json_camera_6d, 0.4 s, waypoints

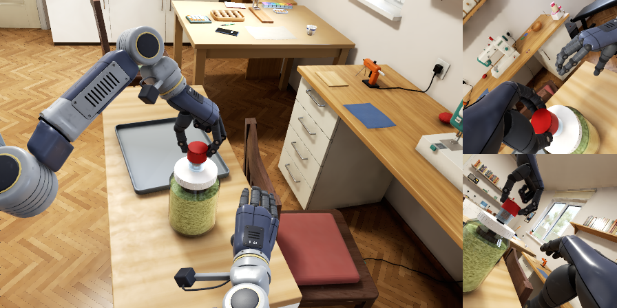R 26 136 740, -1 9 100, 16 -98 9, 96, tips 15 -12 123, 21 106 124, 4 106 125, -13 107 122, -28 104 102. L -70 -12 773, -10 79 61, -99 -6 -9, 34, tips 14 -21 124, 24 -70 125, 5 -70 124, -10 -43 56, -22 -41 51. Base. Camera 1581, 12 -78 -62
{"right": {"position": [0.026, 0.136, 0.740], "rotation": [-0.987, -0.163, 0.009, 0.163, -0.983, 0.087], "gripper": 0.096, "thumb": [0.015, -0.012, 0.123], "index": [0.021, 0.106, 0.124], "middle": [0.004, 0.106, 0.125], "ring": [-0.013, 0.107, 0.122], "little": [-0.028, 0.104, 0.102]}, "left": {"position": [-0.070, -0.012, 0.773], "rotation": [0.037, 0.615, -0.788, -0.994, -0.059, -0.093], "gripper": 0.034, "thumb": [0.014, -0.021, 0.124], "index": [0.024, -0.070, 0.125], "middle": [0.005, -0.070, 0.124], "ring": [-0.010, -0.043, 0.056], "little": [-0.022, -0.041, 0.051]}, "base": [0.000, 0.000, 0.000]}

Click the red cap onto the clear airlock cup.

{"right": {"position": [0.026, 0.135, 0.740], "rotation": [-0.987, -0.162, 0.009, 0.162, -0.983, 0.087], "gripper": 0.096, "thumb": [0.015, -0.012, 0.123], "index": [0.021, 0.106, 0.124], "middle": [0.004, 0.106, 0.125], "ring": [-0.013, 0.107, 0.122], "little": [-0.028, 0.104, 0.102]}, "left": {"position": [-0.070, -0.013, 0.772], "rotation": [0.039, 0.615, -0.788, -0.994, -0.060, -0.095], "gripper": 0.028, "thumb": [0.015, -0.020, 0.124], "index": [0.024, -0.072, 0.125], "middle": [0.005, -0.071, 0.125], "ring": [-0.010, -0.043, 0.056], "little": [-0.021, -0.041, 0.051]}, "base": [0.000, 0.000, 0.000]}
